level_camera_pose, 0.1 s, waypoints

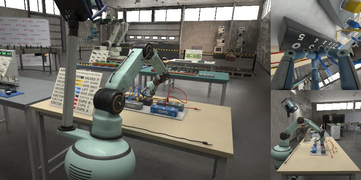R 78 429 1483, -56 75 35, -72 -65 23, 8, tips 0 -9 130, 13 6 134, -13 3 134. Base. Camera 510, 1 25 97, 100 -3 0
R520607621444575535428435523008t500500500i500500500m500500500 B500500500

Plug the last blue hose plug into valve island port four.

R520608621444575535428435523000t500501500i491496494m509499494 B500499500
